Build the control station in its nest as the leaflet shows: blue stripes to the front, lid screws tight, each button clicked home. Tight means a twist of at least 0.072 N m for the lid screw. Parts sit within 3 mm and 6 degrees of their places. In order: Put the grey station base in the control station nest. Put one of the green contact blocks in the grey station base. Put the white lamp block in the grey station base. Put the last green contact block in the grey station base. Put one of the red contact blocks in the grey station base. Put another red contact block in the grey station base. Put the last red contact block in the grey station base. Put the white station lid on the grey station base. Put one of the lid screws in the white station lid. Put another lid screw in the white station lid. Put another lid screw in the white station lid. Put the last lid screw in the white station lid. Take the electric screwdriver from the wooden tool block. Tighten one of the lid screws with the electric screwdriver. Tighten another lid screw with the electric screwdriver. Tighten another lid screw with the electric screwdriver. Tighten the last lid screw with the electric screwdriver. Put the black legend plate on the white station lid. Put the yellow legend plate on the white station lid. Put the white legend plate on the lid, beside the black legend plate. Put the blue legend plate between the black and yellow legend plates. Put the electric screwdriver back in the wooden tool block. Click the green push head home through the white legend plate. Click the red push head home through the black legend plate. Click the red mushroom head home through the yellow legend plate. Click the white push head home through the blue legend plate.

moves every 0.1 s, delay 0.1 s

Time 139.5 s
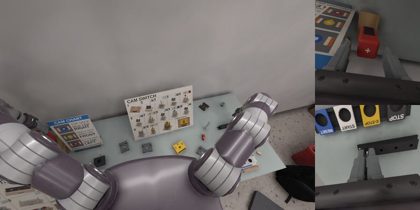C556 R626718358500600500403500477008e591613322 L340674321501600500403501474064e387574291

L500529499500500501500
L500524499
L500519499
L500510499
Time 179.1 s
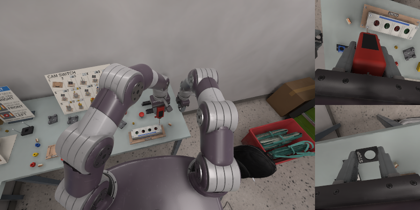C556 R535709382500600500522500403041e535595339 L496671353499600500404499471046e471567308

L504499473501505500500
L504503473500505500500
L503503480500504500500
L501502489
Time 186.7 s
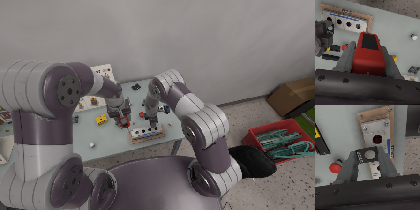C556 R484706350501600500523500403041e500586323 L449658332501600501404501473046e445547287

R471508482 L448499487
R482506488 L448500486
R492503493 L448501487500501501500
R498500497500500501500 L449502487
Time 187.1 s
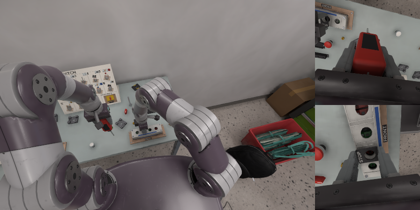C556 R472710343501600500523500403041e492590319 L426658327501600501404501473046e436546284

L452502487
L456502488
R501500499 L467501491
L478500494
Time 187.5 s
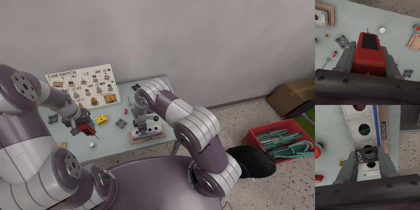C556 R471710342500600500523500403041e492590318 L406660322501600501403501474046e427548284

L490499497
hold
hold
L501498499
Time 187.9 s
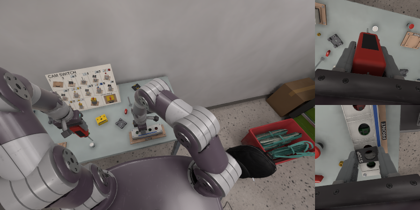C556 R471710342500600500523500403041e492590318 L400660320500600501403500474046e424548284

hold
hold
R502499499 L502498500
L503498500
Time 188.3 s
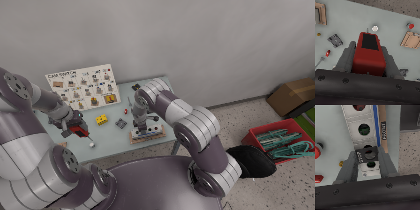C556 R471710342500600500523500403041e492590318 L399660320500600501403500474046e424548284

hold
hold
hold
R502504501
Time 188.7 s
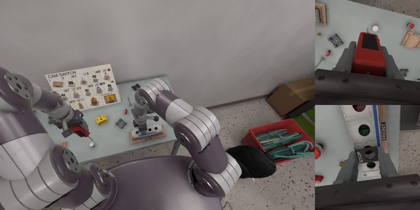C556 R471710342500600500523500403041e492590318 L400660321500600501403500474046e424548284

R503509502500501500500
R503509502
R502506500
hold
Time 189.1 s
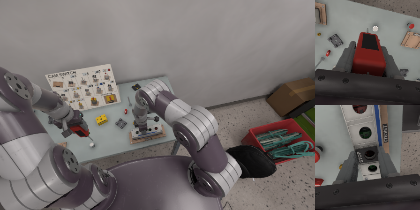C556 R472713343501600499522499403041e492593319 L400660321500600501403500474046e424548284

hold
R501500499500500500512
hold
hold
hold
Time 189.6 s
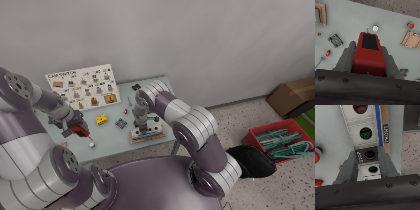C556 R471713343501600499522499403041e491593320 L400660321500600501403500474046e424548284

hold
hold
R501498499 L500498498
R501494499 L493496495
R501489499 L483494490
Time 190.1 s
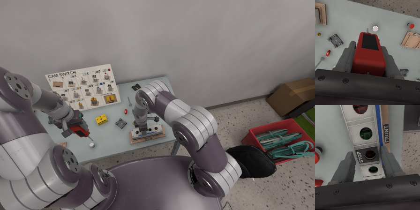C556 R471714343501600499522499403053e492593320 L400660320500600501403500474046e424548284

R501486499 L472495485
R502485501500500500503 L464497481
R507486514 L464501481
R513489529 L468504483
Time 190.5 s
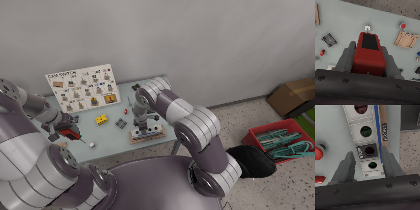C556 R472708343500600500522499403056e493589319 L388659315501600501403501474046e419549282

R517492540 L477504488
R519495544501500500500 L486503492
R520499546 L494500496
R519504545
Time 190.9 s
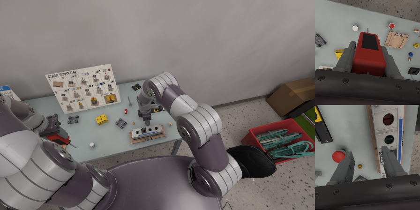C556 R478705359500600499522499403056e499590326 L378662310501600501403501474046e413551281

R519508544 L501498498
R518512543
R517513540
R515513536
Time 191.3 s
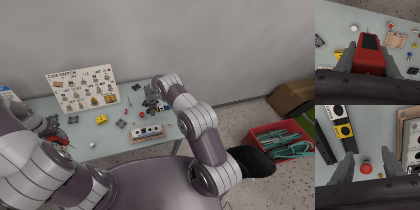C556 R485709378500600499523499403056e505600335 L377662310500600501403500474046e412551281

R512510526
R508507517
R504502508
hold
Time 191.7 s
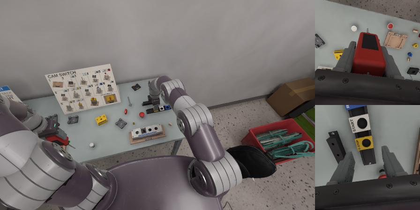C556 R490713389500600499522499403056e509611339 L377662310500600501403500474046e412551280

hold
R501500499
hold
hold
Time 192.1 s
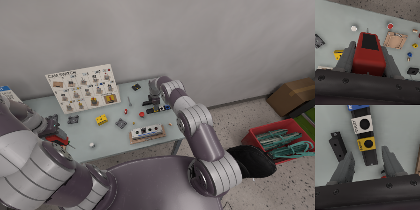C556 R490714390500600500522500403056e509612340 L377662310500600501403501474046e412551281

hold
L502497499
hold
hold
hold
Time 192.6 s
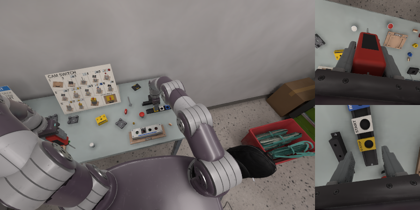C556 R490714390500600500522500403056e509612339 L377662310500600501403500474046e412551281

R502507500
R503516500
R504521500
R503520500
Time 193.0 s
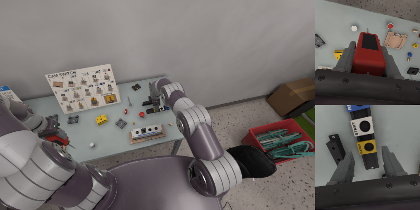C556 R491718391500600500522500403056e510616340 L377662310500600501403501474046e412551281

R502517500
R502512499
R502506499
hold
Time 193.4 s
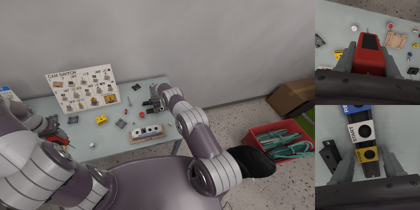C556 R491725391500600500522500403056e510624340 L377662310500600501403501474046e412551280

R501499499
R501499499500500500460
R501499499500500500460
R501499499500500500460
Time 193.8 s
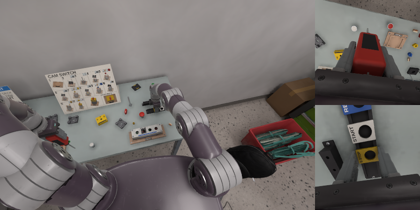C556 R491725391500600500522500403042e510624340 L377662310500600501403501474046e412551281

R501499499500500500490
R501499499500500500490
R501499499500500500490
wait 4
R501495499
R501490499
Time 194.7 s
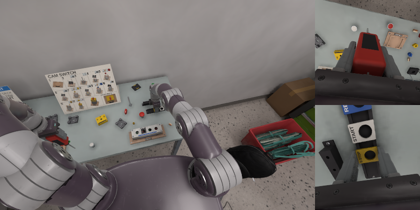C556 R491725391500600500522500403041e510624340 L377662310500600501403501474046e412551281

R501483498
R501478496
R502478483
R502479468
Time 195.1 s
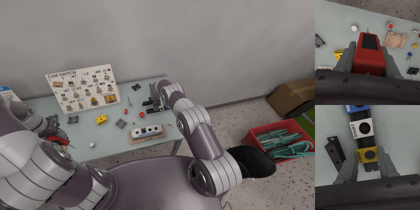C556 R491718390500600500522500403041e510617340 L377662310500600501403501474046e412551280

R502479456
R502481450 L502498499500500501500
R502487447 L502498499
R502494447
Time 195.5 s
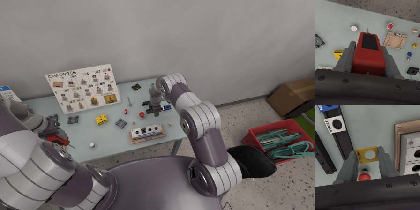C556 R491710371500600501522501403041e508598334 L377662310500600500403500474046e412551281

R502499450
R502501455
R502501465
R502501476
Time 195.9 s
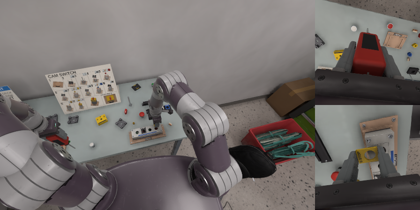C556 R492710352501600501522500403041e505589327 L377662310500600500403500474046e412551281

R501501488
hold
R501499499500500501500
hold
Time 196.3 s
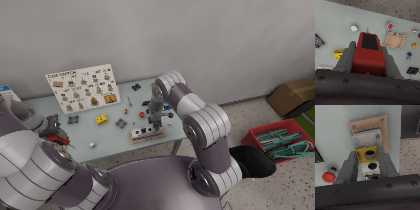C556 R492710348501600500522500403041e504588325 L377662310500600500403500474046e412551281

hold
R501504500
R501509500
R501508500 L501498499
